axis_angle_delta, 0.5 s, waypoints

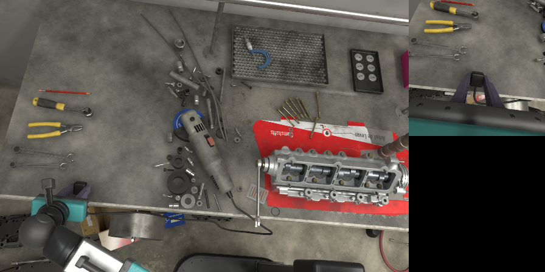R 595 -387 938, -1 -52 -86, -100 2 0, 35. Camera 306 -217 1941, -7 -35 -93, -99 -7 10

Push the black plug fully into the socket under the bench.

position: 1.1 4.2 1.7; rotation: -1.00 -0.01 0.04 13.4; gripper: 2.5
